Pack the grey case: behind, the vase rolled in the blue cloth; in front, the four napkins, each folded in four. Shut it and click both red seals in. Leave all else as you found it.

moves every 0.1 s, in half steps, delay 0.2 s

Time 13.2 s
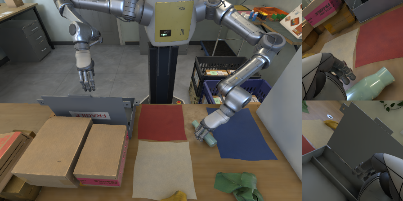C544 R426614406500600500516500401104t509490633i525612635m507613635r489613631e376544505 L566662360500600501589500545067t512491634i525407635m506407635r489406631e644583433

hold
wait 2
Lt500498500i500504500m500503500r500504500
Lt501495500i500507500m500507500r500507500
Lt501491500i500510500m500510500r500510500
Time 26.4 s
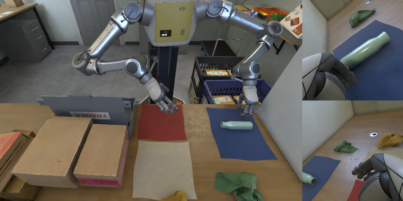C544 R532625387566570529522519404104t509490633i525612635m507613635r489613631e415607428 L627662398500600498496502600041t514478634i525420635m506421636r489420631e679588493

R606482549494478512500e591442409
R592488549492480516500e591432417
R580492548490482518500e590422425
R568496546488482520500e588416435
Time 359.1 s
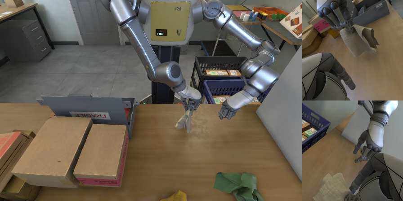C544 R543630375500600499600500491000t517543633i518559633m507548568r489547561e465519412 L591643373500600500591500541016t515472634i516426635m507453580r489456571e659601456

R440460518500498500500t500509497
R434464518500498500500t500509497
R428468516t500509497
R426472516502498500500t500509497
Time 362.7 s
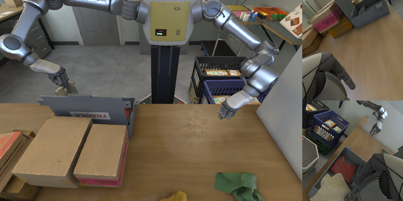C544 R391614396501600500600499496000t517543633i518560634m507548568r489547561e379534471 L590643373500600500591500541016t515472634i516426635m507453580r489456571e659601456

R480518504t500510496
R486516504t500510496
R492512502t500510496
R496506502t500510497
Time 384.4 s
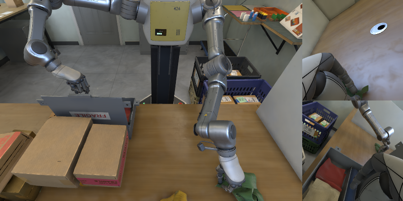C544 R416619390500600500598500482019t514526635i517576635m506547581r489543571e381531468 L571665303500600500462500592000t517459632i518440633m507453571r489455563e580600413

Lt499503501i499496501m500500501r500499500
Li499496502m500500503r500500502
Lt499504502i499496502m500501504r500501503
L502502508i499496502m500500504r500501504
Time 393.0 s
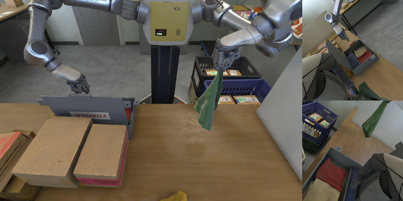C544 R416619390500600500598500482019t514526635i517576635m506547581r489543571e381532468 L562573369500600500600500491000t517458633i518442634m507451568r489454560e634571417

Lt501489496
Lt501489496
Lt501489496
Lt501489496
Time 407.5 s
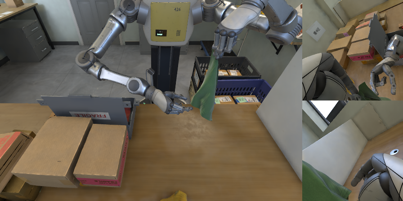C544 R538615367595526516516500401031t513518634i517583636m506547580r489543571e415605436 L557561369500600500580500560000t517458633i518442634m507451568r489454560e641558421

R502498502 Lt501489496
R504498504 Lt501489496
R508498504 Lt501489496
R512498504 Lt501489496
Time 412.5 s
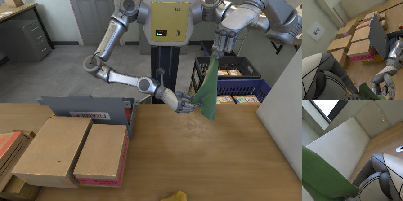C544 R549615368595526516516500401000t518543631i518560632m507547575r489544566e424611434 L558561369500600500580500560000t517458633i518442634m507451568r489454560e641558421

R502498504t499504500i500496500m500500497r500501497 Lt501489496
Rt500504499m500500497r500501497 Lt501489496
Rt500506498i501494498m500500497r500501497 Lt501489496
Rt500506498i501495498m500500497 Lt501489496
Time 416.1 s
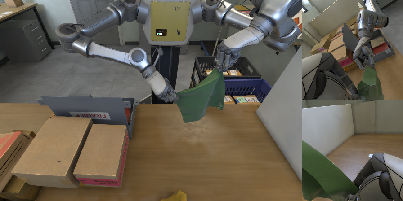C544 R526613374562577510516499401000t517543633i518559634m507549568r489546560e408566427 L565577370500600500598500520000t517458633i518442634m507451568r489454560e645569425

R486484508496500526500t501511496 L510528504500516498500t501489496
R488484508496500524500t501511496 L510528506500516498500t501489496
R488482508496500524500t501511496 L510528506500516500500t501489496
R490484508496500524500t501511496 L508528506500518500500t501489496
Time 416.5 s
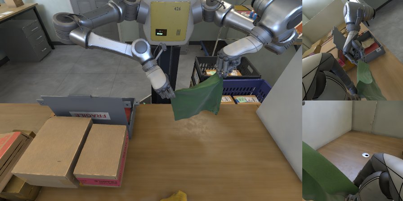C544 R523610375547588508516500401000t517543633i518559634m507549568r489546560e410554424 L568583371500600500600500508000t517458633i518442634m507451568r489454560e646572426

R496484508496500524500t501511496 L508528504500518500500t501489496
R498484506496500526500t501511496e536448482 L508530504500516500500t501489496
R500482506496500526500t501511496 L506530506500516500500t501489496
R500482508496500526500t501511496 L506530506500518500500t501489496
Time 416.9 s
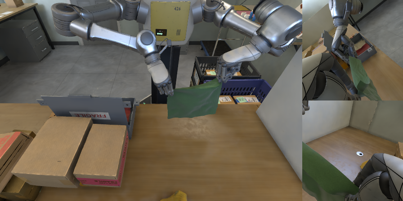C544 R521607376531595505516500401000t517543633i518559634m507549568r489546560e415544422 L570590371500600500600500495000t517458633i518442634m507451568r489454560e646576427

R500484508496500524500t501511496 L506530506500518500500t501489496
R502484506496500524500t501511496 L504530504500516498500t501489496
R504484506496498522500t501511496 L502528504500514498500t501489496
R502484506496498520500t501511496 L502526506500514500500t501489496
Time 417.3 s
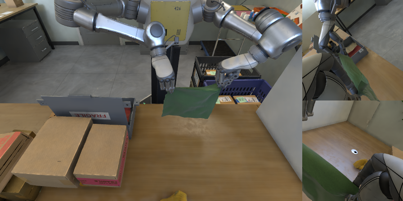C544 R520604377513599502516500401000t517543633i518559634m507549568r489546560e423536419 L571597372500600500598500482000t517458633i518442634m507451568r489454560e645579427

R500488506496500516500t501511496 L502520506500510500500t501489496
R500490504498500512500t501511496 L500512504500508500500t501489496
Rt501511496 Lt501489496
R498498502500500502500t501511496 L498500502t501489496
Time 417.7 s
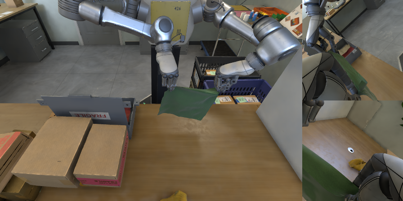C544 R520602378500600500517500401000t517543633i518559634m507549568r489546560e429530417 L572602372500600500596500474000t517458633i518442634m507451568r489454560e644581427

R498498502t501511496 Lt501489496
Rt501511496 Lt501489496
Rt501511496 Lt501489496
Rt501511496 Lt501489496
Rt501511496 Lt501489496
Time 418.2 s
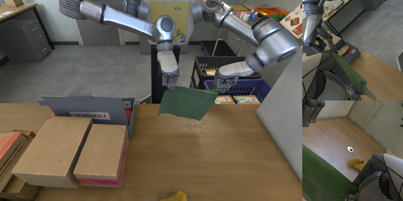C544 R520602377500600500517500401000t517543633i518559634m507549568r489546560e429530417 L572602372500600500596500474000t517458633i518442634m507451568r489454560e644581427

Rt501511496 Lt501489496
R500502510t501511496 L500498508t501489496
R500506520t501511496 L500500516t501489496
R502512532500502500500t501511496e504502498 L500504526t501489496
R504516542t501511496 L502506532500502500500t501489496
R506520548500502500500t501511496 L502508536t501489496
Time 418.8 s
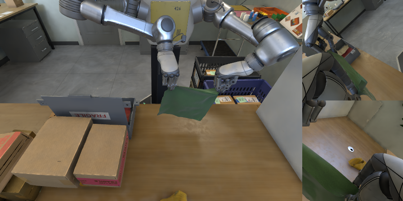C544 R521603380500600500517500401000t517543633i518559634m507549568r489546560e430530417 L572602374500600500596500474000t517458633i518442634m507451568r489454560e646582429

R504524548500504500500t501511496 L502510536500502500500t501489496
R502526544t501511496 L502514534t501489496
R502526538500502500500t501511496 L500512528500502500500t501489496
R502526532500502500500t501511496 L500512522t501489496
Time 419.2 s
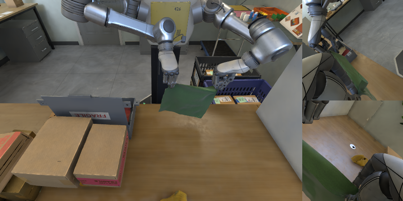C544 R522608390500600500514500401000t517543633i518559634m507549568r489546560e432534415 L573605381500600500596500472000t517458633i518442634m507451568r489454560e650585433

R502524526500504500500t501511496 L500514518500502500500t501489496
R500522518t501511496 L500514512502502500500t501489496
R500522508500502500500t501511496 L498514506502504500500t501489496
R498522500500502500500t501511496e508514496 L496516500t501489496
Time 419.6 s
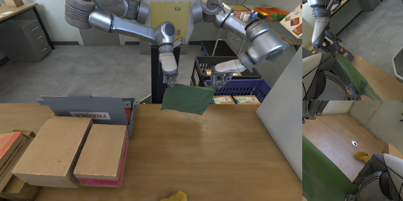C544 R523614396500600500512500401000t517543633i518559634m507549568r489546560e434539413 L573608386500600500596500471000t517458633i518442634m507451568r489454560e651587436

R496520494500504500500t501511496 L496518494500502500500t501489496
R494518488500504500500t501511496 L496516488498504500500t501489496
R494520484500504500500t501511496 L496516484t501489496
R494518480t501511496 L494516482500504498500t501489496
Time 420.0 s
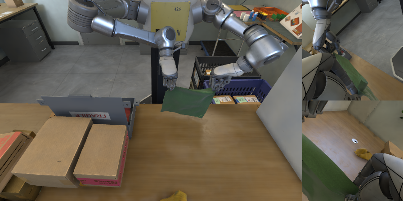C544 R523618395500600500510500400000t517543633i518559634m507549568r489546560e435542412 L573612385500600500595500469000t517458633i518442634m507451568r489454560e650589435

R494516480500502500500t501511496 L494516482t501489496
R494516482500504500500t501511496 L494514482500502500500t501489496
R496516482t501511496 L494514480498504500500t501489496
R496514480t501511496 L494512480498504500500t501489496
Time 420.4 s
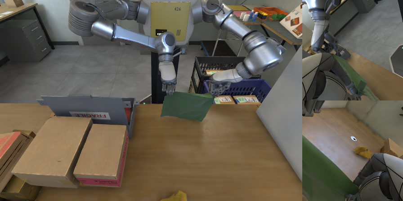C544 R522623390500600500508500400000t517543633i518559634m507549568r489546560e434545412 L572616380500600501594500467000t517458633i518442634m507451568r489454560e646590433

R494514480498502500500t501511496 L494512480498504500500t501489496
R494514480498504500500t501511496 L494512478500504500500t501489496
R494516478500504498500t501511496e502512500 L496512478500504500500t501489496
R496516478t501511496e502510500 L496514480498504500500t501489496
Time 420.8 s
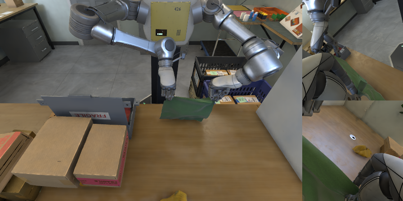C544 R521626385499600500506500400000t517543633i518559634m507549568r489546560e434548412 L571619375500600500593500464000t517458633i518442634m507451568r489454560e643591430

R496516478500502500500t501511496e500514498 L494514482498504500500t501489496
R496518480t501511496e506518498 L494514482t501489496
R494520480498502500500t501511496e504516498 L496518480500504498500t501489496
R494522478t501511496e500518498 L496520480500504498500t501489496
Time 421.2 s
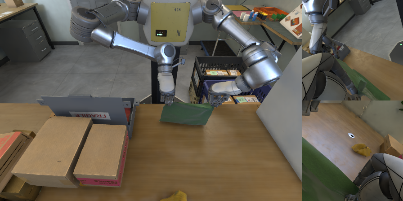C544 R520630380500600501504501400000t517543633i518559634m507549568r489546560e435550411 L570623370500600500592500461000t517458633i518442634m507451568r489454560e639592427

R496522478500502498500t501511496e502516498 L496518480498504500500t501489496
R496524480t501511496 L494518484498504500500t501489496
R496522480498504500500t501511496 L496518484500504500500t501489496
R496522480t501511496 L496518484500504500500t501489496
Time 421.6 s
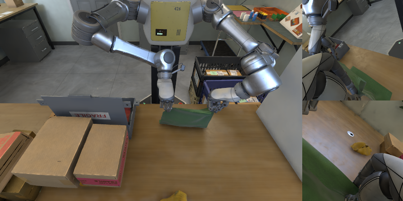C544 R519635375500600500503500400000t517543633i518559634m507549568r489546560e435553411 L570627366500600500591500458000t517458633i518442634m507451568r489454560e634592425

R496522478t501511496 L496518484498504500500t501489496
R496520478t501511496 L496518484498504498500t501489496
R496520480500502500500t501511496 L496518484500504498500t501489496
R496522482t501511496 L496516484500504500500t501489496
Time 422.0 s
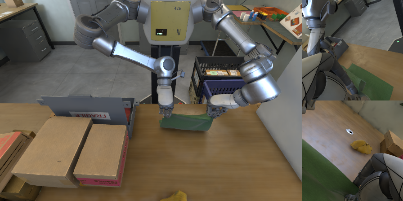C544 R519641370500600500501500400000t517543633i518559634m507549568r489546560e436557411 L569632362500600500589500455000t517458633i518442634m507451568r489454560e630593422

R496522480t501511496 L496518484498504500500t501489496
R498522480t501511496 L496518486498504500500t501489496
R496522480t501511496 L496516486498504500500t501489496
R496520482t501511496 L498514488500504500500t501489496
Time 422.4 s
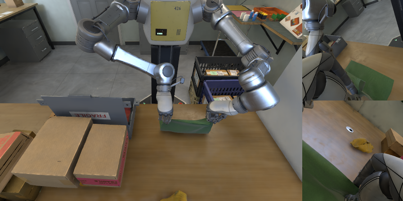C544 R518646365500600500500500400000t517543633i518559634m507549568r489546560e437561410 L568636358500600500588500452000t517458633i518442634m507451568r489454560e626593420

R498516484498502498500t501511496e508508498 L496514490500504500500t501489496
R498512490t501511496e508510498 L498510492t501489496
R498508492t501511496 L498506496t501489496
R500504498500500500500t501511496 L498502500t501489496
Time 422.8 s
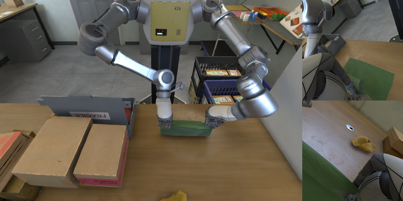C544 R517650361500600500499500400000t517543633i518559634m507549568r489546560e439563410 L568640355500600500587500450000t517458633i518442634m507451568r489454560e622593418

Rt501511496 L498500502t501489496
R498498502t501511496 Lt501489496
Rt501511496 Lt501489496
Rt501511496 Lt501489496
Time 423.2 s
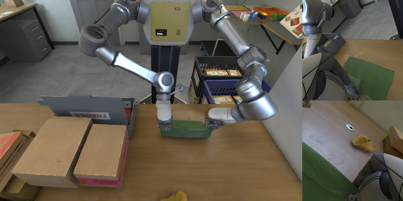C544 R517651360500600500499500400000t517543633i518559634m507549568r489546560e439564410 L568641354500600500587500450000t517458633i518442634m507451568r489454560e621593418

Rt501511496 Lt501489496
Rt501511496 Lt501489496
R498500498t501511496 L500500500t501489496
R498504494t501511496 L498504496t501489496
R498508490t501511496 L498508492t501489496
R498512486t501511496 L498510490t501489496
R498510492t501511496 L498510498500502500500t501489496
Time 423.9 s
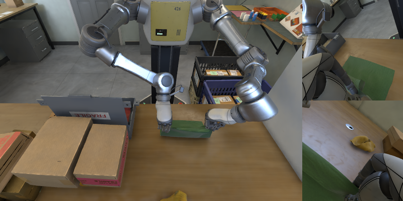C544 R517653359500600500499500400000t517543633i518559634m507549568r489546560e439565410 L567642353500600500587500450000t517458633i518442634m507451568r489454560e620593417

R498506500t501511496 L496510508t501489496
R498502510500502500500t501511496 L496508520t501489496
R496502516t501511496 L496504530498502498500t501489496
R496502520500502500500t501511496 L498506534t501489496
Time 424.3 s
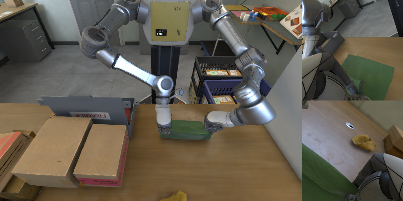C544 R517655358500600500499500400000t517543633i518559634m507549568r489546560e440567410 L567645353500600500586500449000t517457633i518442634m507451568r489454560e620594418

R496504518t501511496 L498508532500502500500t501489496
R496504516t501511496 L496510528t501489496
R496504516t501511496e500502500 L496512526t501489496
R496504516t501511496e500500500 L496512526t501489496
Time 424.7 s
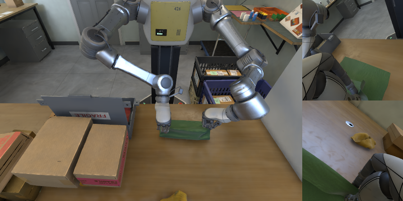C544 R516656361500600500498500400000t517543633i518559634m507549568r489546560e438568411 L566647360501600499585499448000t517457633i518442634m507451568r489454560e624598421

R498504514t501511496 L498514526502502502500t501489496
R498504516t501511496 L498514526t501489496
R498506516t501511496 L496516526t501489496
R496506514t501511496 L496516524t501489496
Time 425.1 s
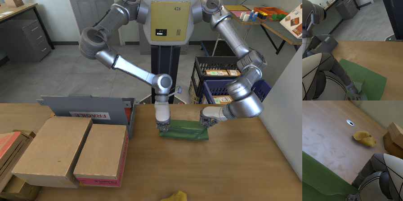C544 R516657364500600500498500400000t517543633i518559634m507549568r489546560e438568411 L566650365500600500585500447000t517457633i518442634m507451568r489454560e627601425

R498504514t501511496 L496516522500502500500t501489496
R498504514500502500500t501511496 L498516522t501489496
R498506514t501511496 L498516522t501489496
R498506514t501511496 L498518522500502500500t501489496
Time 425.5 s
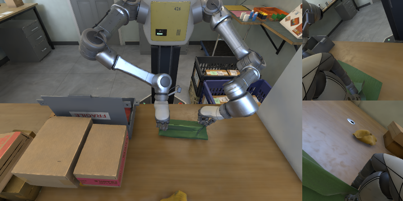C544 R516658367500600500497500400000t517543633i518559634m507549568r489546560e437570411 L566654370500600500584500446000t517457633i518442634m507451568r489454560e629604428

R498506514500502500500t501511496 L496518522t501489496
R498506512t501511496 L496518520t501489496
R498506510t501511496 L498516518t501489496
R498504508t501511496 L500512514t501489496
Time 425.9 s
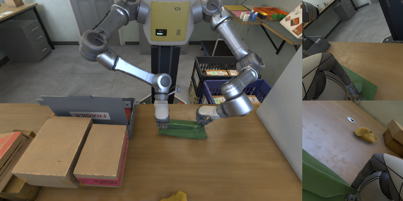C544 R515660370500600500496500400000t517543633i518559634m507549568r489546560e437572412 L565658374500600500584500446000t517457633i518442634m507451568r489454560e630607430

R500502506t501511496 L500508510t501489496
R500500504t501511496 L500504508t501489496
Rt501511496 Lt501489496
Rt501511496 L498498502t501489496
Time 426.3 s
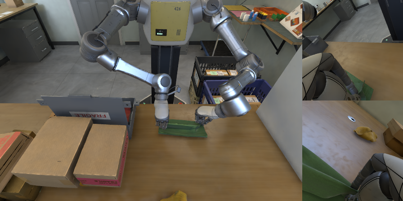C544 R516661371500600500496500400000t517543633i518559634m507549568r489546560e437572412 L565661376500600500584501446000t517457633i518442634m507451568r489454560e631609432

R498498502t501511496 Lt501489496
Rt501511496 Lt501489496
Rt501511496 Lt501489496
Rt501511496 Lt501489496
R498500502502502500500t501511496 L500500502500502498500t501489496
R498500502504502500500t501511496 Lt501489496
R500502500508500500500t501511496 L498502502t501489496
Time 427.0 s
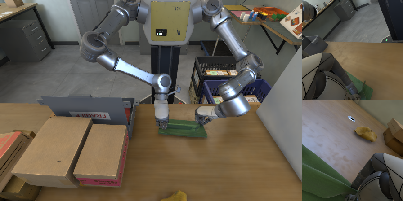C544 R515661371500600501496501400000t517543633i518559634m507549568r489546560e437572412 L565661376500600500584500445000t517457633i518442634m507451568r489454560e631609432

R500504500510500500500t501511496e506488496 L498504502t501489496
R500504500512502498500t501511496 L500506502498502500500t501489496
R498504500514502500500t501511496 L500506502t501489496
R498506500516502500500t501511496 L498504502t501489496
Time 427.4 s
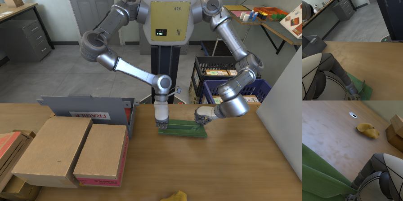C544 R515662371500600507495507400000t517543633i518559634m507549568r489546560e438571411 L565662376500600500583500445000t517457633i518442634m507451568r489454560e630609432

R498504498512500500500t501511496 L498504502t501489496
R498504500500500500500t501511496 L498504502500502500500t501489496
R498502502488500500500t501511496 L498504502t501489496
R498504504484500500500t501511496 L496504502500502500500t501489496
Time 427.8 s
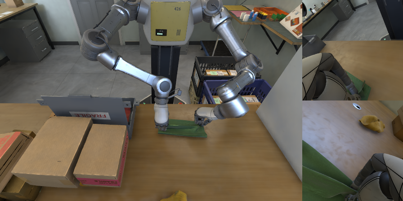C544 R515664370501599516494516401000t517543633i518559634m507549568r489546560e439570411 L565663376500600500583499444000t517457633i518442634m507451568r489454560e630610432

R498504502486500500500t501511496 L498504504t501489496
R500502502486500500500t501511496 L498504504500502500500t501489496
R500502502488500500500t501511496 L500504502t501489496
R498502502492500500500t501511496e504506500 Lt501489496
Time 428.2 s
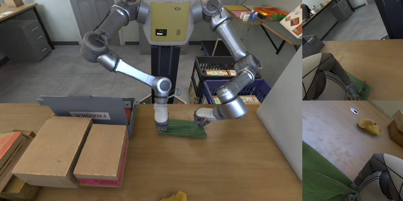C544 R515664370500600506494506400000t517543633i518559634m507549568r489546560e438574412 L565664376500600500582500443000t517457633i518442634m507451568r489454560e629610432

R498502500494500500500t501511496 L500506502t501489496
Rt501511496 Lt501489496
Rt501511496 Lt501489496
Rt501511496 Lt501489497
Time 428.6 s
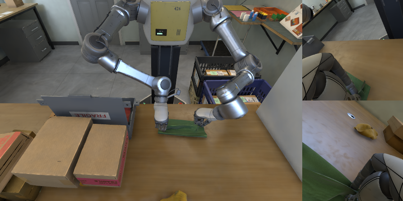C544 R515665370500600500494500400000t517543633i518559634m507549568r489546560e438574412 L565664376500600500582500442000t517458633i518442634m507451568r489454560e629610431

Rt501511496 Lt501489497
Rt501510497 Lt501490497i502509497
R498502504t500505498i501495498m500499503r500499503 L500504502t500495498i501505498m500501503r500501503
R498502506t499497500i500502500m500499505r500497507 Lt499502500i499498500m500501505r500501506
R498502508t499491501i499508501m499499510r500498507 L500502502t499506501i499494501m500501510r500503508
Ri499507502m499499509r500499506 Lt499507501i499492502m500501509r500502507
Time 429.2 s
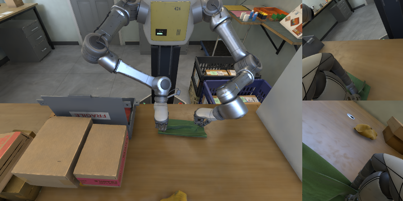C544 R515665370500600500494500400000t517543633i518559634m507547571r489545564e438575412 L565664376500600500582500442000t517458633i518442634m507452571r489455563e629610431

R500498506t498490502i498509502r500500505 L502498502r500501505
R500498508i499507501r500500503 L502498502t499504501i499495501
R500500508t499494500i498510500m500501501 Lt500502500
R498500508t500498500i499506500 L500498500t500502500i499496500
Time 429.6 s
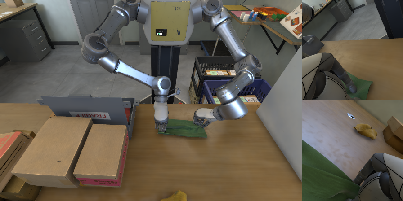C544 R515665371500600500494500400008t516533634i517567635m506547580r489543571e437575412 L565665376500600500582500442004t516465634i517435635m507453579r489457571e629610432

R500500508t499494500i499508500 Lm500500501
R500500506t499494500 Lt500502500i499496500
R500500506t498491500i499509500 L500498502
R498500508i500506500 Lt500502500i500497500
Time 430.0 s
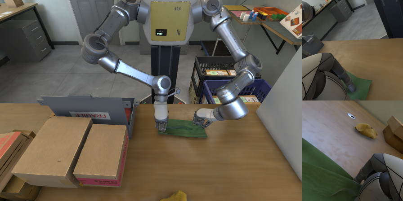C544 R515665372500600500494500400016t515529634i516575635m507547580r489544571e437575412 L565665375500600500582500442008t516467634i516431635m507453580r489457571e629610431

R498500508t499491500i500507500 L502498500i500499500
R500500506t499492500i500506500 Lt500502500
R500500506t499492500i500506500 Lt500501500
R500500506t499493500i500506500 Lt500502500i500499500
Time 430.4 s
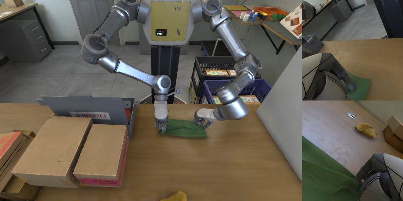C544 R515665374500600500494500400029t514520634i516582635m507547580r489544571e437575413 L566665375500600500582500442011t515468634i516429635m507453581r489457571e629610431

R498498506i500506500 L500498502
R500498508t500499500i500503500 Lt500502500
R500500508t500502500i500498500 Li500499500
R500500506t501506500i501494500 L500498500t500501500i500498500
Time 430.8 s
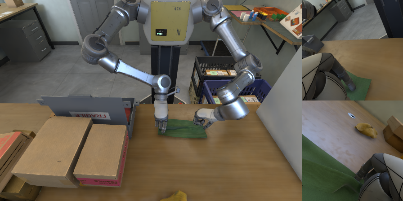C544 R515665375500600500494500400038t513514634i516589635m506547580r489544571e437576413 L566665375500600500582500442013t515470634i516429635m507453581r489457571e629610431

R498498506t501511499i501489499m500500497r500500497 Lt500501500
R498500506t501513499i501488499
Rt500508499i500493500m500500497r500500497 L500498502
Rt500503500m500500497r500500497
